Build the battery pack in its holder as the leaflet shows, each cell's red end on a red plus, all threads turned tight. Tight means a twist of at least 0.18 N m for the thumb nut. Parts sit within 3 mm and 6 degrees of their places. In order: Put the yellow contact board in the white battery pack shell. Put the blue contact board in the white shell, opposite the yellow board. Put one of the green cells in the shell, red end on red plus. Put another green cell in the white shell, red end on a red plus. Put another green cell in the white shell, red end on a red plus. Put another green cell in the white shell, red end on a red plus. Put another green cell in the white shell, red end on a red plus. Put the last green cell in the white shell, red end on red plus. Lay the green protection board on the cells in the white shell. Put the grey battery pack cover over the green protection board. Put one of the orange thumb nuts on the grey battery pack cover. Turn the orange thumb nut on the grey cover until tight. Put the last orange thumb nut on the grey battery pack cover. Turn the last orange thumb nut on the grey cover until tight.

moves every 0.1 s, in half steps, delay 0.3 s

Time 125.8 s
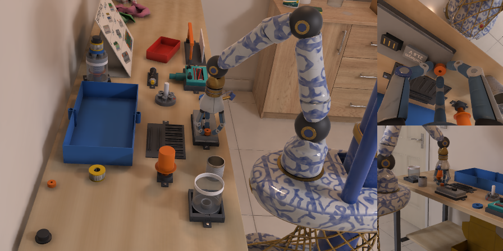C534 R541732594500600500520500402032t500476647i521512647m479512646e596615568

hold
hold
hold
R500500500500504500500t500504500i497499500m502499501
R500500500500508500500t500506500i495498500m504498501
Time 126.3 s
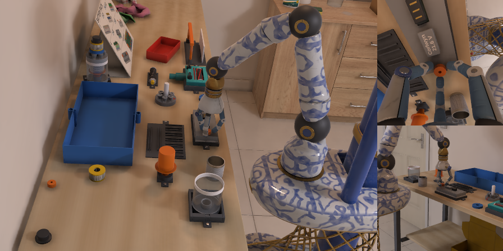C534 R541733594500600500571500429032t500476647i521512647m479512646e596616569

R500500500500514500500t500506500i495497500m504498500
R500500500500522500500t500506500i495497500m505497500
R500500500500538500500t500501500i495497500m505497500
R500500500500556500500t500502499i498499499m501499499
R500500500500578500500t500509496i490495495m509495495
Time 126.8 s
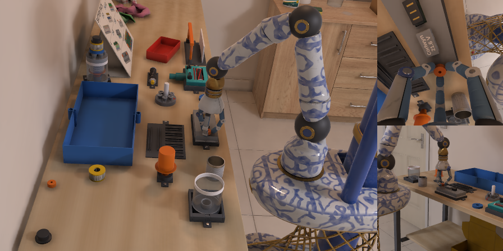C534 R541733594500600500566500425024t500480647i517510647m482511647e596616569

R500500500500596500500t500516493i482491490m516490490
R500500500499606498500t500520490i477487485m522487486
R500500500497608499500m521487487
R500500500498610501500t500518491
R500500500500610500500t500517491
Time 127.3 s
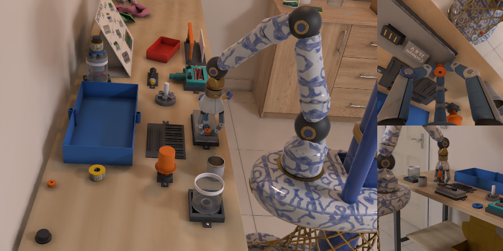C534 R541733594500600501513501401020t500482647i516509647m484510646e595616568

R500500500500608500500
R500500500500608500500
R500498500500608500500
R501500502497608499500
R501500502498608501500
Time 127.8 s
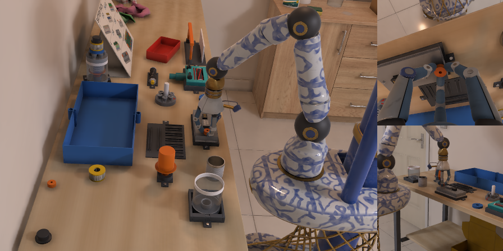C534 R541733594500600500424500436019t500483647i515509647m485510646e594616566

R500500500500610500500
R500500500500610500500
R501500502500608500500i477488486m519486487
R501500502500608500500
R501500502498608501500
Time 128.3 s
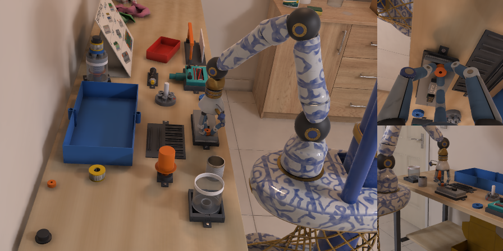C534 R541733594500600500404500529019t500483646i516509647m485510646e593616564

R501500502498608501500
R501500502500608500500
R501500502500608500500
R501500502500608500500
R501500502500610500500
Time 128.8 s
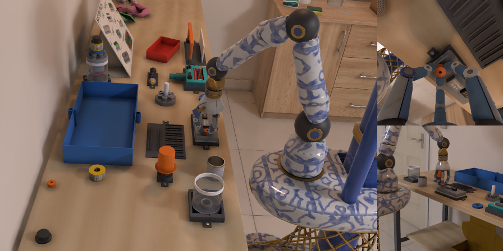C534 R541733594500600500473500596019t500483647i516508647m485509646e592616562

R501500502500608500500
R501500502500608500500
R500500500500608500500
R500500500500608500500
R501500502498606501500e489504479
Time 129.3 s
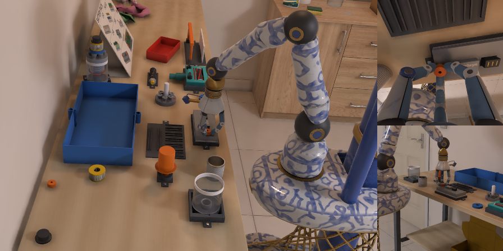C534 R541733594500600500567500574019t500482647i515508647m484509646e591616560

R501500502500588500500
R500500500500566500500
R500500500500536500500
hold
R500500500500502500500
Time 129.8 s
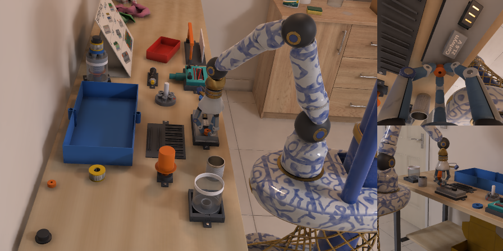C534 R541733594500600500599500490019t500483647i514509646m484508646e588617555

hold
Rt500514494i484490491m516491492
R500498500500496500500t500505498i494497497m506497498
R500498500500490500500t500499500i501500500m499500500
R500500500500480500500t500499500i501501500m499500500
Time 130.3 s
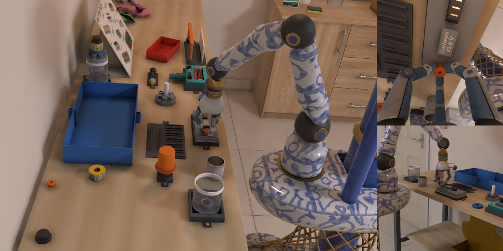C534 R541733594500600500596500474019t500483647i514509646m484508646e588617554

R500500500500466500500t500498500i501500500m499501500
R500498500502432499500t500498499i502501499m499501499
R500496500502400499500t500496499i503501499m497503499
R500496500500384500500
R500496500500380500500t500498500i503501500m499501500
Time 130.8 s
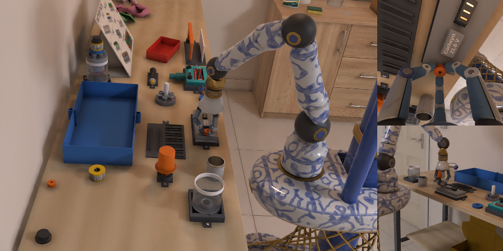C534 R541733594500600500600500495024t500480647i516511647m481509647e589617555

R500496500500380500500
R500498500500380500500m501500501
R500500500500380500500
R500500500500380500500
R500500500502378499500
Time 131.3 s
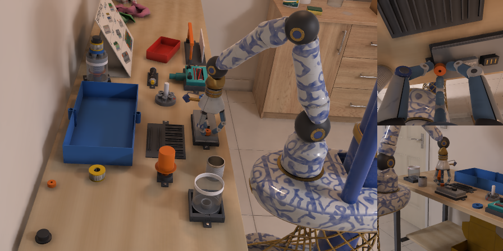C534 R541732594500600500552500585031t500476646i520512646m480511646e591616559

R500500500500378500500
R500500500500380500500
R500498500500382500500
R500498500500380500500
R500500500500380500500
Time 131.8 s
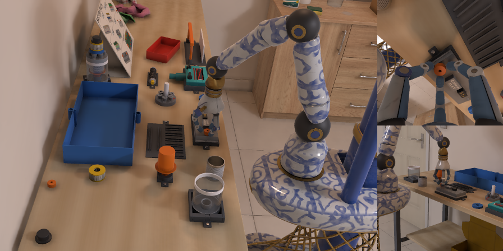C534 R541732594500600500446500584030t500476646i520512646m480511647e593616562

R500500500500380500500
R500500500500380500500
R500500500501380502500
R500500500501380502500
R502500499502380499500
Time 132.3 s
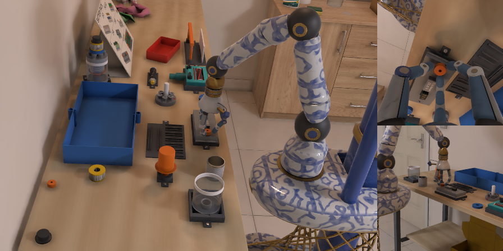C534 R541732594500600500401500489030t500476646i520512646m480511647e594616565

R500500500502380499500
R500500500500378500500
R500500500500378500500
R500500500501380502500
R500500500501384502500
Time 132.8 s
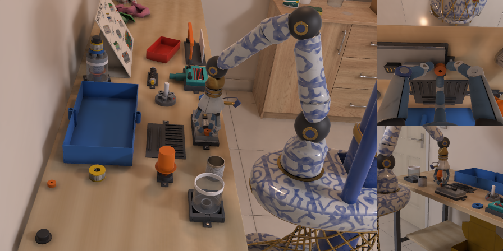C534 R541732594500600500465500406030t500476646i520512646m480511647e595615567

R500502500500400500500
R500504500500422500500
R500504500500456500500
hold
hold
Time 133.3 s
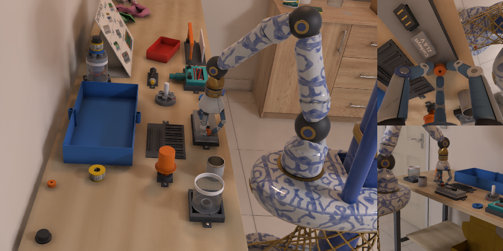C534 R541733594500600500561500421030t500476646i520512646m480511647e596616569

hold
R500498500500504500500t500505500i496498500m505498500
R500498500500508500500
R500500500500516500500m505497500
R500500500500524500500t500505500i496498500m502498500
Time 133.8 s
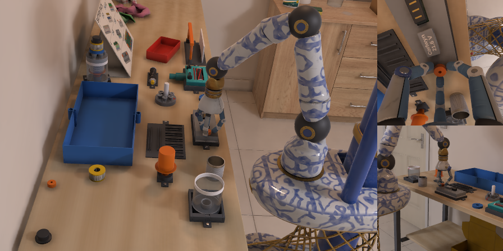C534 R541733594500600500570500429030t500477646i520512646m480511647e595616569

R500500500500538500500t500499500i499499500m500499499
R501500502500554500500t500506497i493496496m509494495
R500502500500576500500t500512494i485492492m517490491
R500502500500598500500
R500500500500606500500t500513494i484491491m518489490
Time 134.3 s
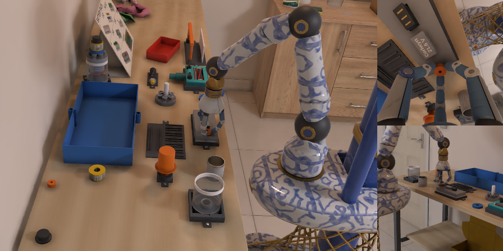C534 R541733594500600500551500414023t500480647i517510647m483510647e595616569

R500500500500608500500t500514493i482490490m519487488
R501500502499608498500t500516492i480490488m521486487
R501500502497608499500m520486487
R500500500498608501500
R500500500500610500500
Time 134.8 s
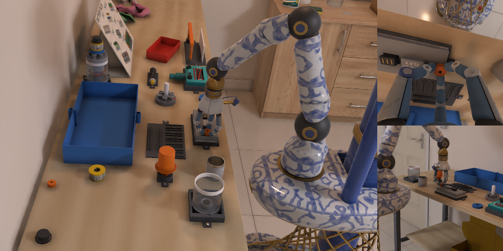C534 R541733594500600501464501407019t500482646i516508646m485510646e595616567

R500500500499610498500
R500500500500608500500
R500500500500608500500
R500500500500608500500
R501500502498608501500
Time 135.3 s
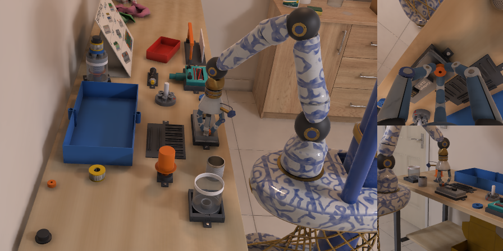C534 R541733594500600500402500480019t500482646i516509646m485509646e593616565

R501500502498608501500
R500500500500610500500
R500500500500610500500
R500500500498608501500
R500500500498608501500
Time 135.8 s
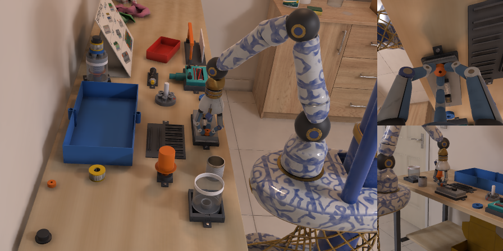C534 R541733594500600500430500571019t500482646i516509646m485509646e593616563

R500500500500610500500
R500500500500610500500
R501500502500608500500
R501500502500606500500
R500500500500608500500e490504480
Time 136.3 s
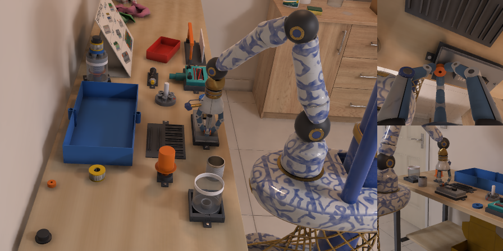C534 R541733594500600500523500597019t500482646i516509646m485509646e591616561

R500500500500610500500
R500500500500608500500
R501500502500604500500
R501500502500588500500
R501500502500566500500
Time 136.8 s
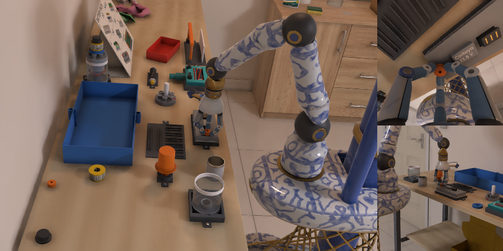C534 R541733594500600500594499533019t500482646i515509645m485509646e589617557

R501500502500538500500
hold
hold
R500500500500494500500t500512494i485493492m516490491
R500500500500488500500t500504499i495498498m506496498
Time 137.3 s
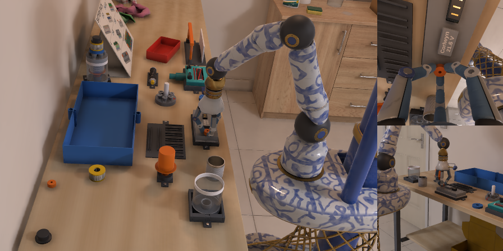C534 R541733594500600500596500473019t500482646i515509645m485509646e587618553

R501500502500480500500t500499500i501500500m499500500
R500500500500466500500t500499500i501500500m499501500
R500500500500432500500t500498500i502500500
R500496500503398501500t500498500i502501500m499502500
R500494500501382502500t500498499i502500499m499502499
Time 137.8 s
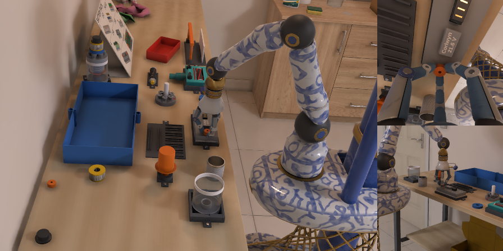C534 R541733594500600500599500484022t500480647i516510646m483509647e588617554

R500496500500380500500
R498498501500380500500t500499500i501500501m498501500
R500498500502380499500i502501501
R500498500502380499500
R500500500500380500500t500499500
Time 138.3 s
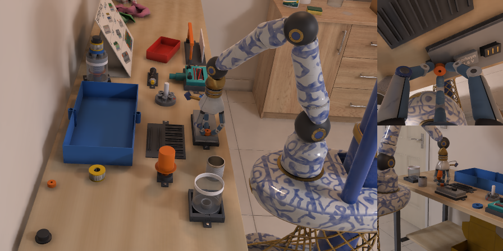C534 R541732594500600500570500572027t500478646i518510645m482511646e591616558

R500500500500380500500
R500500500500380500500
R500500500500380500500
R501500502500380500500
R500498500500380500500
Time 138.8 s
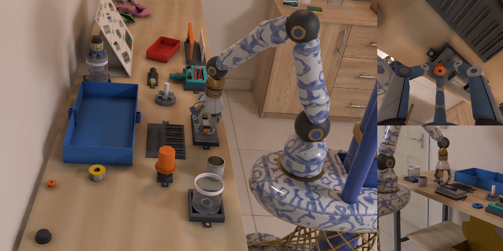C534 R541732594500600501467499594030t500477646i520511646m480511647e592616561

R500498500500378500500
R500500500502378499500
R500500500502380499500
R500500500500380500500
R500500500500380500500
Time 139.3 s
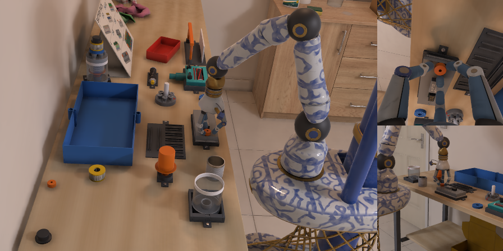C534 R541732594500600500401500511030t500477646i520511646m480511647e594616564

R500500500500380500500
R500500500500380500500
R501500502500378500500
R500500500501380502500
R500500500501380502500
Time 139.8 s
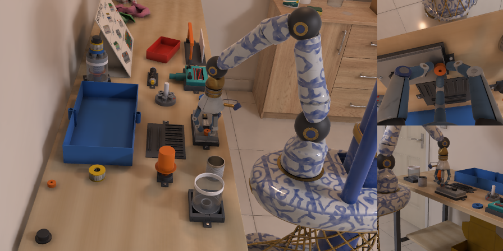C534 R541732594500600500445500416030t500477646i520511646m480511647e594616566

R500502500503384501500
R500502500502400499500
R502504499500422500500
R501502502500456500500
hold
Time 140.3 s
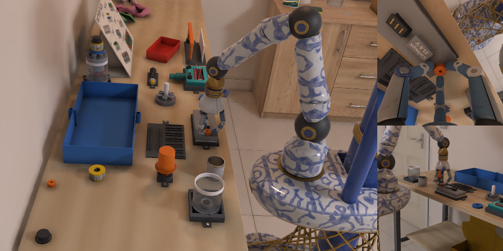C534 R541733594500600501549501413030t500477646i520511646m480511647e595616568

hold
hold
R500500500500504500500t500504500i497498500m504498500
R500500500500508500500
R500500500500514500500i497498501m505497500
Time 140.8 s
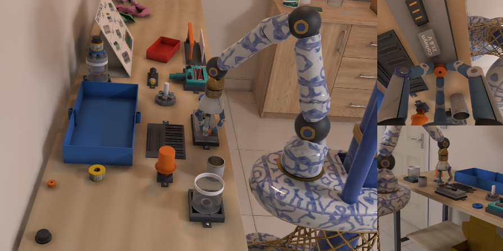C534 R541733594500600501570500429030t500477646i520511646m480511647e595616569

R500500500500522500500t500504501i496498501m500500499
R500500500500538500500t500504500i496498500m500500499
R500500500500554500500t500502499i496498498m505496498
R500500500498578501500t500506496i489495494m512492495
R499500498498598501500t500510494i484493491m518489491
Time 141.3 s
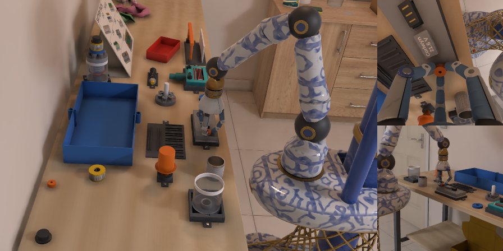C534 R541733594500600501560500420023t500481647i517509647m483511647e595616569

R500500500500606500500t500513494i481492490m518488490
R500500500499608498500t500514493i480492488m519487488
R500500500499610498500t500515493i478491487m521486487
R500500500500608500500
R500500500500608500500i478492487
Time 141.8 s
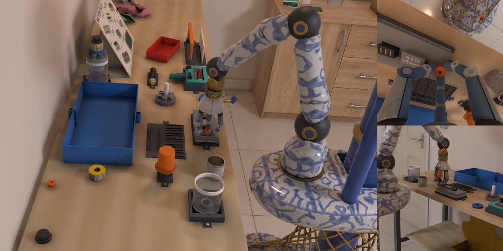C534 R541733594500600501483500401020t500482646i516507646m485510646e595616567

R501500502500608500500m520486487
R501500502500608500500
R501500502498608501500
R500500500498608501500
R500500500499610498500i477492487m520485487
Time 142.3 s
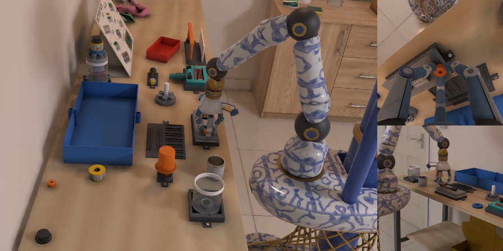C534 R541733594500600501408501461019t500483645i516507646m485510646e594616565

R501500502499610498500
R501500502500608500500
R501500502500608500500
R501500502498608501500i476493487m519485487
R501500502498608501500e492500484
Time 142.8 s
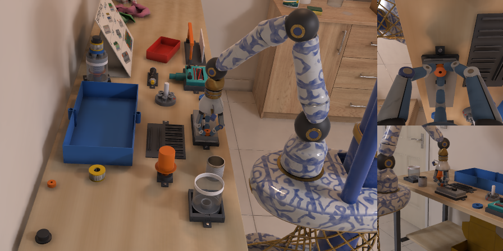C534 R541733594501600500418500557019t500483646i516507646m485510646e592616563

R501500502500608500500
R501500502500608500500
R501500502500610500500
R501500502500608500500
R500500500500608500500
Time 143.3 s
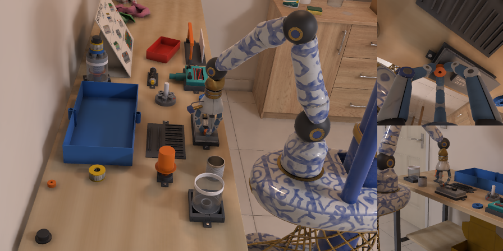C534 R541733594500600500503500600019t500482646i516508646m485509646e591616560

R500500500500608500500
R500500500500608500500
R500500500500608500500
R500500500500604500500
R500500500500588500500
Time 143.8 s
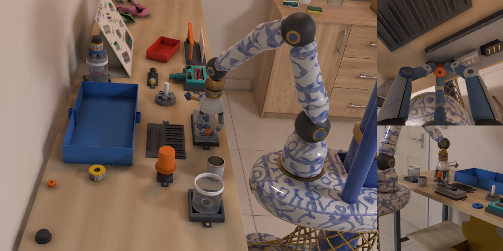C534 R541733594500600500586500551019t500482646i515508646m484509646e589617557

R500500500500566500500t500515492i478493488m521487488
R500500500500536500500
Rt500513493i481495490m518489490
R500500500500502500500t500510495i484496492m515490492
hold
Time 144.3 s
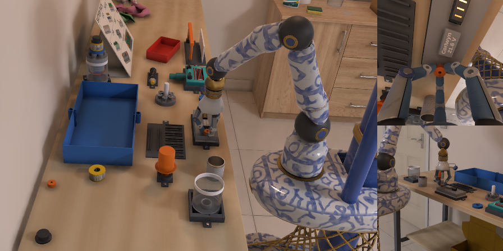C534 R541733594500600500597500476019t500482646i515508646m484509646e586618552

Rt500508497i488497495m512492495
R500500500500496500500t500503499i496499498m504497498
R500500500500490500500t500499500i500501500m499500500
R500500500500482500500i501501500m499501500
R500500500502468499500t500498500i501501500m499501500
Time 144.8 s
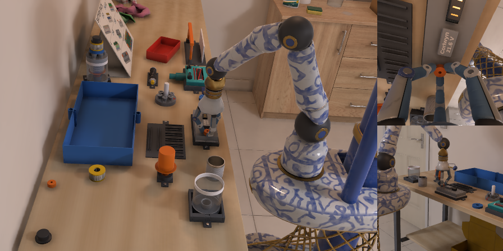C534 R541733594500600500597500474020t500482646i515509646m483509647e586618552

R500498500503436501500t500498500i502501500m499501500
R502496499501406502500m499501499
R502496499500390500500
R500496500500386500500t500499500i502501500m499501500
R500496500500386500500
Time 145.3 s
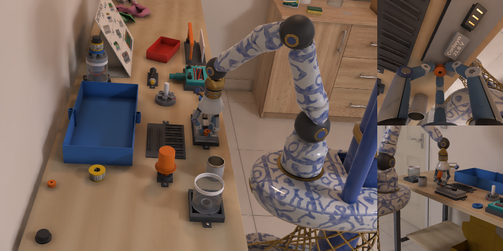C534 R541733594500600501599500511026t500479646i518510646m481510647e587617553

R500498500500388500500t500499500
R498500501502388499500
R500500500502388499500t500499500
R500500500500386500500
R500500500500386500500
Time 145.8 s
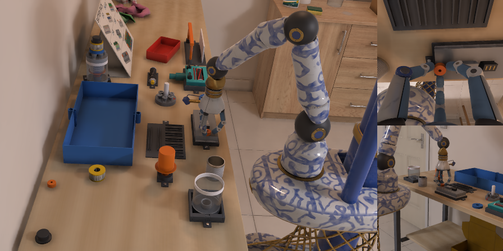C534 R541733594500600500540500591029t500478646i520511646m480511647e591616558

R501500502500388500500
R500498500500386500500
R500498500500386500500
R500500500500388500500
R500500500500386500500
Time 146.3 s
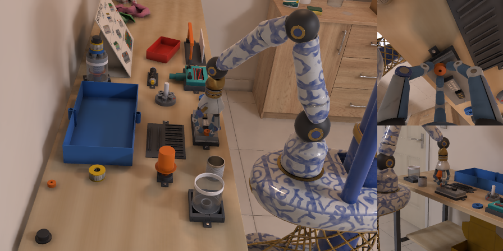C534 R541733594500600500441500581030t500477646i520511646m480511647e592616561

R500500500502386499500
R500500500502386499500
R500500500500386500500
R500500500500386500500
R500500500500388500500
